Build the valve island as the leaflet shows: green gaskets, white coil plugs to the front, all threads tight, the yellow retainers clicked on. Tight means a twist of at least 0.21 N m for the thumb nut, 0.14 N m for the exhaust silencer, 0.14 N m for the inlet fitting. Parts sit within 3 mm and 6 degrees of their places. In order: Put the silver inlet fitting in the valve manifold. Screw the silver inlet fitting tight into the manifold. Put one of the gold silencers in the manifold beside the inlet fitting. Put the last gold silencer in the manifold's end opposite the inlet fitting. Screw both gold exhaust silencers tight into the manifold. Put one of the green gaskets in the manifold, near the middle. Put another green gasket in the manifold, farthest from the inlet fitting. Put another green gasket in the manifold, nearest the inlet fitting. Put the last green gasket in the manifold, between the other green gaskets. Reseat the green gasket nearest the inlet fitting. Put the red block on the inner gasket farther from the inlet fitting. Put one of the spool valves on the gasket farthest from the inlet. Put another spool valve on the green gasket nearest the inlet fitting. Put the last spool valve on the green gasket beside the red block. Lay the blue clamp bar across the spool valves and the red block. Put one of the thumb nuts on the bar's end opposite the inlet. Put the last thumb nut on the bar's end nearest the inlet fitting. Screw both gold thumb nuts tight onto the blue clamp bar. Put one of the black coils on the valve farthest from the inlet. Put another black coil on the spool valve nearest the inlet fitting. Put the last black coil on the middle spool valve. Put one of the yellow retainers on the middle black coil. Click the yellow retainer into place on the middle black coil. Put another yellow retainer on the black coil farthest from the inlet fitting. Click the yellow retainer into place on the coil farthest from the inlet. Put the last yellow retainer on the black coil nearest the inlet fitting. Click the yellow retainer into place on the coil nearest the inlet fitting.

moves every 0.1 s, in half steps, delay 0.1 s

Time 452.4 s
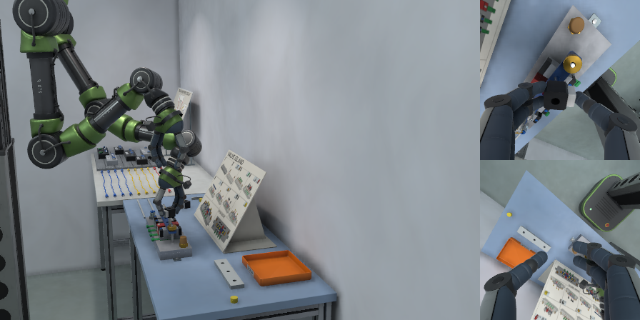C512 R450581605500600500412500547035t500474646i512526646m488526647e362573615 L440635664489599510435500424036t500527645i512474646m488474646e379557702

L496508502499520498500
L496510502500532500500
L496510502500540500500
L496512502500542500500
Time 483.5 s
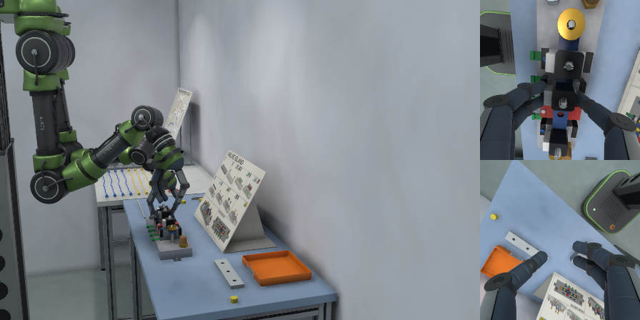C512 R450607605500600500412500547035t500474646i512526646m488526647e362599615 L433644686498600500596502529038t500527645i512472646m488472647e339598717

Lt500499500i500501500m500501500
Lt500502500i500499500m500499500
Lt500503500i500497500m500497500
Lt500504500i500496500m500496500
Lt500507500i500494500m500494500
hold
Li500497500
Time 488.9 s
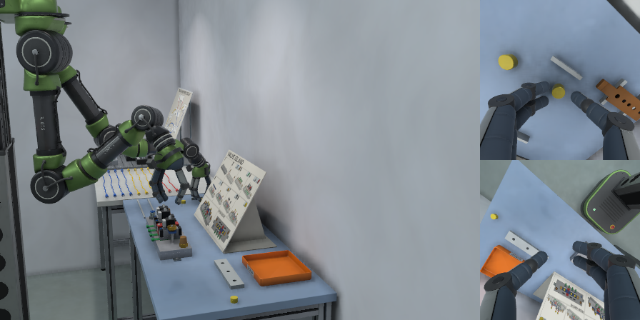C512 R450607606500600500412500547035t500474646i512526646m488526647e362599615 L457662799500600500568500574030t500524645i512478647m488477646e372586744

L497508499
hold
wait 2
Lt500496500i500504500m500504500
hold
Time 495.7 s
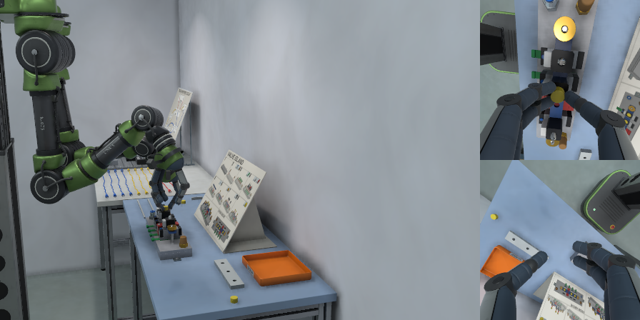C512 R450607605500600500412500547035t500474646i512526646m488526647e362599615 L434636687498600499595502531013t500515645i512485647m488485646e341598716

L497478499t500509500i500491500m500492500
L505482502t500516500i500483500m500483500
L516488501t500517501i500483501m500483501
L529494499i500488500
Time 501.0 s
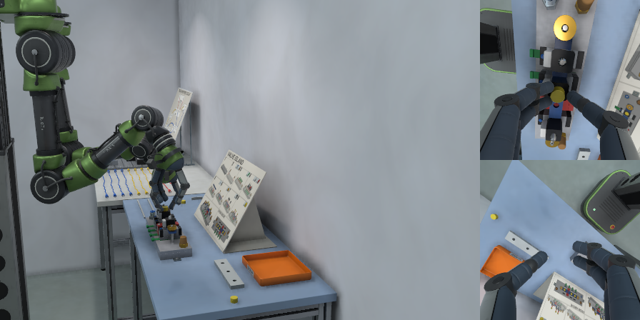C512 R450607605500600500412500547035t500474646i512526646m488526647e362599615 L434638687500600499595500531017t500517645i512484647m488483647e340598717

Lt500495500i500506500m500505500
Lt500495500i500501499m500503500
Lt500497499i500504498m500503499
L498498501t500495497i500507497m500505497
L498496501t500494497i500509497m500507497
Lt500495498i500507498m500505498
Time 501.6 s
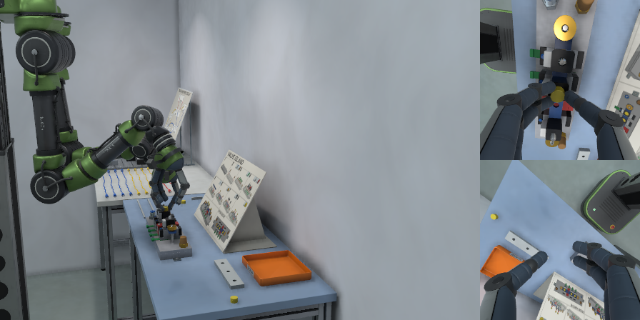C512 R450607605500600500412500547035t500474646i512526646m488526647e363599615 L434638687500600500595500531011t500514645i512486647m488486647e340598717

L498494501t500495498m500505498
Lt500494497i500507497m500506498
Lt500493497i500508497
Lm500507498
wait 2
R506504495500502500500t500502500i500499500m500498500 L498496501t500496499i500504499m500503499
R519514484500506500500t500508498i500495499m500494499 Lt500499500i500500501m500500499
R540530464500512500500t500503499i500498499m500498499 L498488501t500502500i500498500m500498500
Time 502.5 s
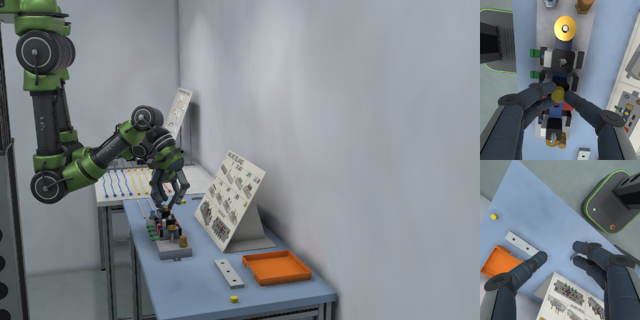C512 R451607605500600500412500548034t500475646i512526646m488525647e363599615 L434637687500600499595500531011t500514645i512486647m488486647e340598717

R561544447500516500500t500508497i500493498m500493498 L498476501t500503500i500497500m500497500
R582562428499522498500t500498501i500500501m500501501 L496456502t500504500i500497499m500496500
R599574415499526498500m500501501 L496436506t500507500i500492499m500493500
R607586409499528498500 L490416521500496500500t500506500
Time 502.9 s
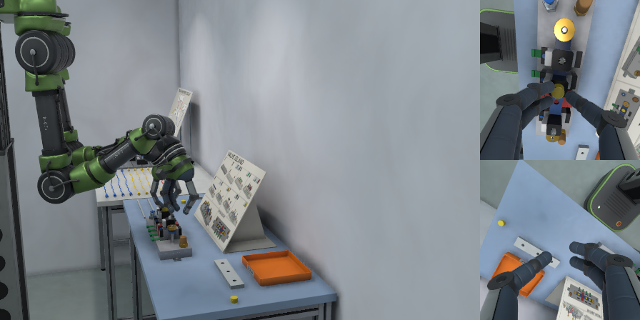C512 R462616595499600501418499557025t500480644i512522646m488521646e373598614 L434633687501600499595500531018t500518645i512483647m488482647e341598716

R608592408499528498500 L482402540501490502500t500505500i500495500
R607596409499528498500t500499500 L468398570501482502500i500498500
R603596411499528498500 L456404596501476502500
R595594417496526497500 L444424622500470500500
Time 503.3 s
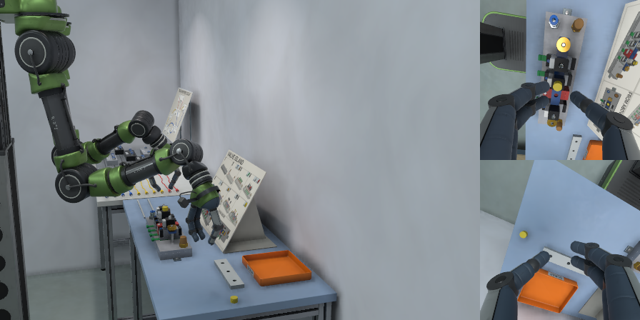C512 R481632579499600501428498570029t500477645i512523647m488522647e389595609 L431616695500600499593500538029t500523645i512477647m488477647e341598717

R583588429496522497500 L439444638500466500500
R561578447496516497500 L434468647501464502500
R541562466498512496500 L434484649501464502500
R520544481 L432496650501464502500
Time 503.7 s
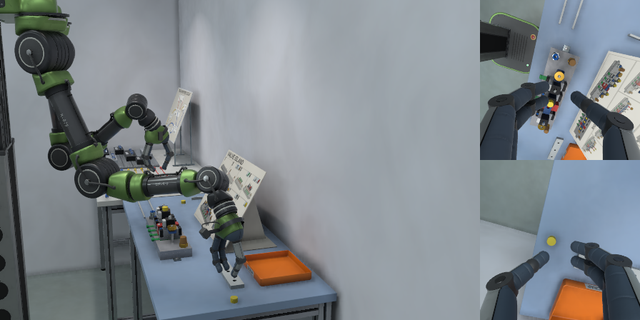C512 R495648566499600501438499578029t500476645i512523647m488522647e402590604 L422607718501600499583500555030t500524645i512477647m488477647e334599720

R509528491 L432500650503464501500
L434502649503462501500
L434502649503462501500
R499500503 L435502648503462501500
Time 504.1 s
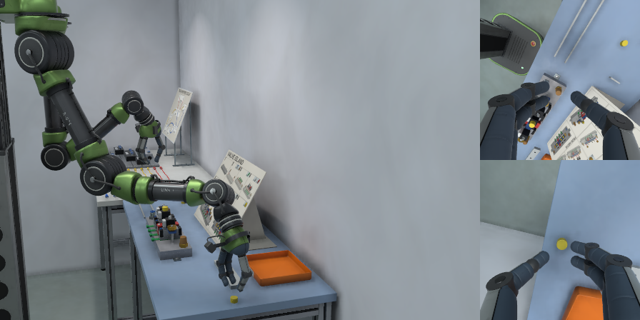C512 R496653564500600500439500579029t500476645i512523647m488522647e403589603 L411606744501600499569501572030t500524645i512477647m488477647e327599720

L438502645503464501500
L443502629503468501500
L452502609503474501500
L464500580503480501500
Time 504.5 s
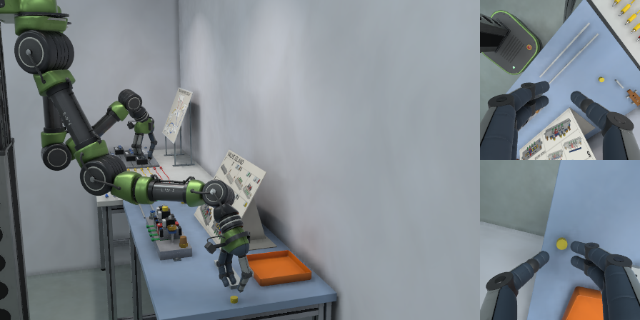C512 R497653565500600500439500579029t500476645i512523647m488522647e403589603 L401607768501600499553501585030t500524645i512477647m488477647e329599719

L476500555
L486500529501492502500
R497498499
hold
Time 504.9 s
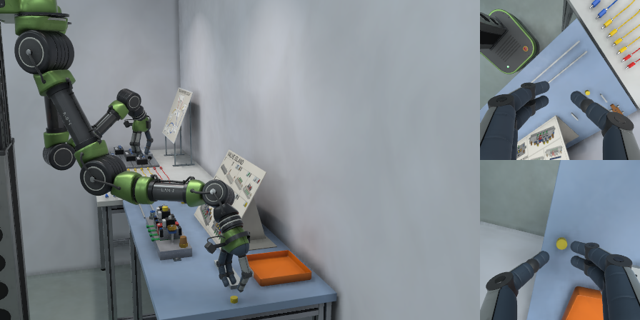C512 R497653565500600500439500579029t500476645i512523647m488522647e403589603 L398607777500600499546501589030t500524645i512477647m488477647e331599720

hold
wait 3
R496496502
hold
hold
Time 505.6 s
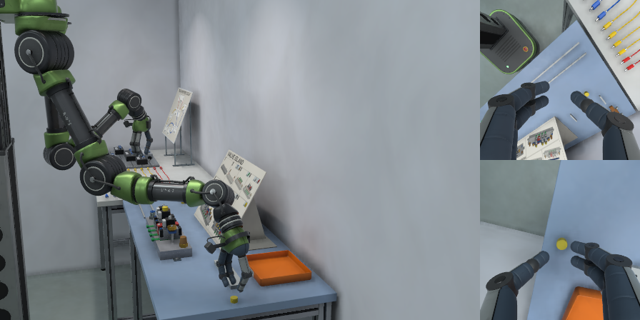C512 R496653565500600500439500579029t500476645i512523647m488522647e403589603 L398607778500600499546501589030t500524645i512477647m488477647e331599721

hold
R498508501
R497520499
R497536499
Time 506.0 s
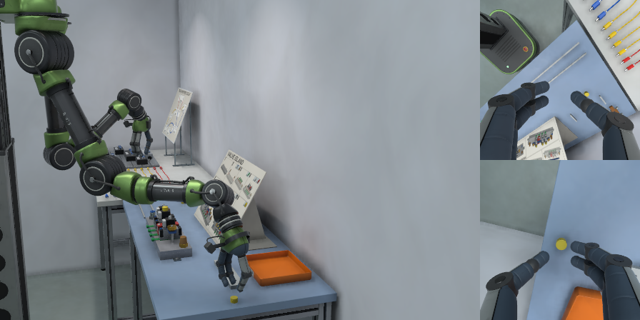C512 R496654565500600500439500579029t500476645i512523647m488522647e403589603 L398607778500600499546501589030t500524645i512477647m488477647e331599721

R497544499
R497544499
R498534501500500500500
R498520501
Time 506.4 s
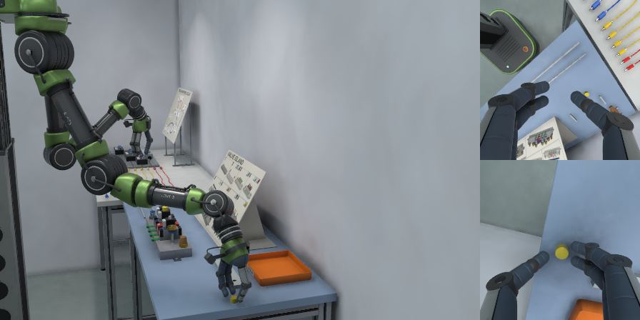C512 R496662565500600500439500579029t500476645i512523647m488522647e404589603 L398607778500600499546501589030t500524645i512477647m488477647e331599721

hold
hold
hold
Rt500505500i500495500m500495500
hold
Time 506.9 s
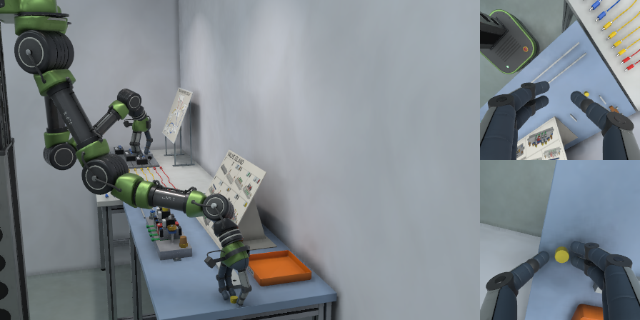C512 R496663565500600500439500579028t500477645i512523647m488522647e405588603 L398607778500600499546501589030t500524645i512477647m488477647e331599721

Ri500495500m500495500
Rt500505500i500495500m500495500
Ri500495500m500495500
Rt500505500i500495500m500495500
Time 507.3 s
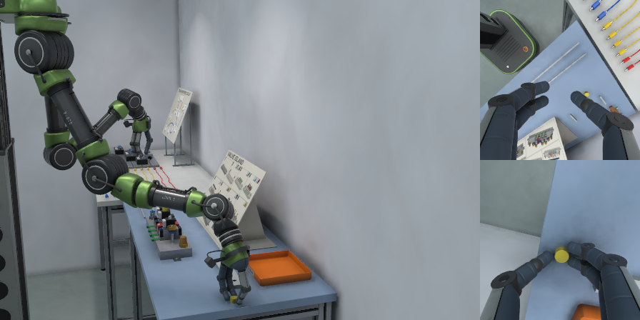C512 R496663565500600500439500579016t500483645i512516647m488516647e405588603 L398607778500600499546501589030t500524645i512477647m488477647e331599721

Rt500505500i500495500m500495500
Rt500499500i500495500m500498500
Rt500503499i500497499m500497499
Rt500509496i500494497m500493497
Rt500515493i500491495m500490495
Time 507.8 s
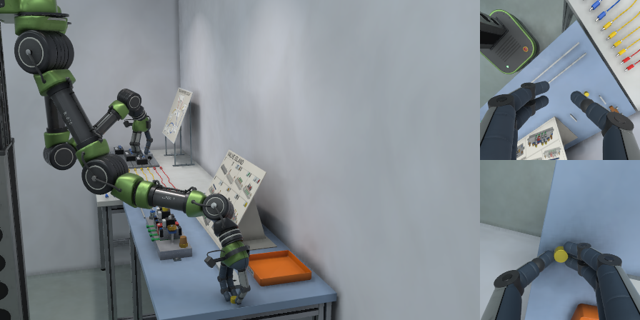C512 R496663565500600500439500579012t500484646i512513647m488513647e405588603 L398607778500600499546501589030t500524645i512477647m488477647e331599721

R497500499t500515493i500490495m500489495
R497494499t500514494i500489496
R497484499t500512495
R496464502m500489496
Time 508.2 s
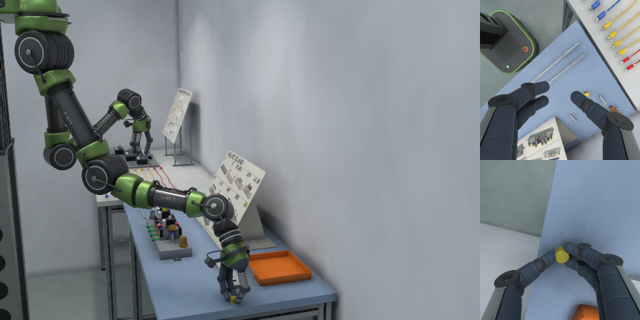C512 R496663565500600500439500579009t500487644i512513646m488513646e404589603 L398607778500600499546501589030t500524645i512477647m488477647e331599721

R496440504
R489418519500498500500
R478402538500494500500
R461396566500490500500
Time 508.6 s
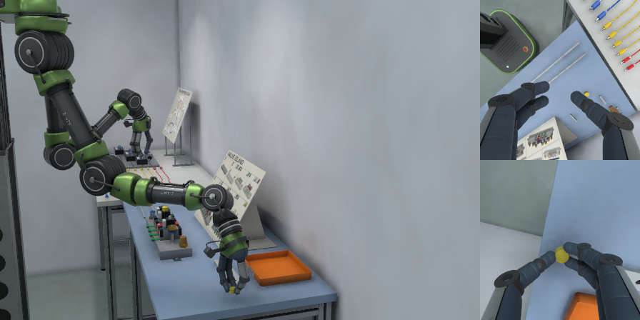C512 R495652566500600500439500579009t500487644i512513646m488513646e401591605 L398607777500600500546501589030t500524645i512477647m488477647e331599721

R444398593500486500500
R429412618501482502500
R421434633501480502500
R416458640501478502500
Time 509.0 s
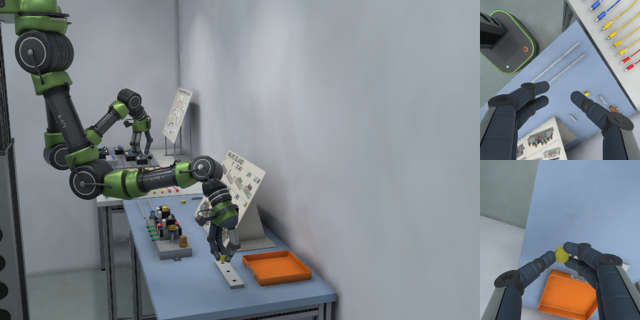C512 R486636583501600500432501573009t500487644i512513646m488513646e388595611 L398607778500600500546501589030t500524645i512477647m488477647e331599721

R415480643501478502500
R415492643501478502500
R415498643501478502500
R415500643503478501500
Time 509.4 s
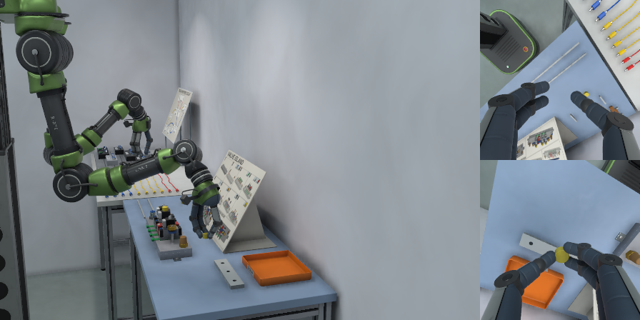C512 R472632608500600499423501564009t500487644i512513646m488513646e373598616 L398607778500600499546501589030t500524645i512477647m488477647e331599721

R415502643503478501500
R415502643503478501500
R416500645501476502500
R417500642501478502500
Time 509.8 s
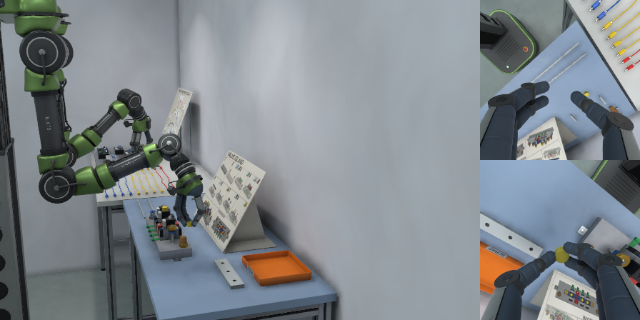C512 R458632633501600499415501553009t500487644i512513646m488513646e364599615 L398607778500600499546501589030t500524645i512477647m488477647e331599721

R419500639503478501500
R427502623503480501500
R439500602503484501500
R454502574501488502500
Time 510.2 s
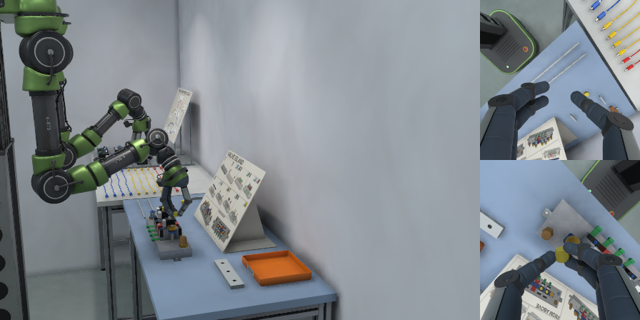C512 R445632656501600499409501542009t500487644i512513646m488513646e362599614 L398607778500600499546501589030t500524645i512477647m488477647e331599721

R471502546
R485504523
R494508510503498501500
R497510504
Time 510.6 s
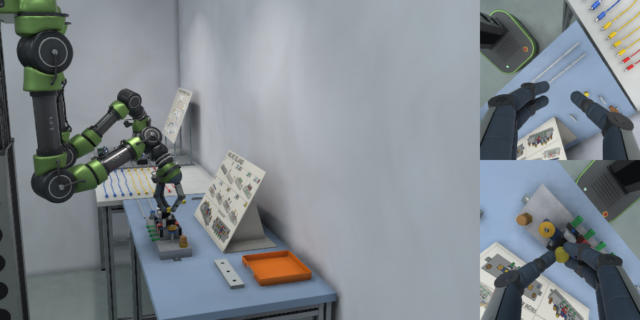C512 R441632664500600499408500539009t500487644i512513646m488513646e363599615 L398607778500600499546501589030t500524645i512477647m488477647e331599721

hold
R499502498
hold
hold
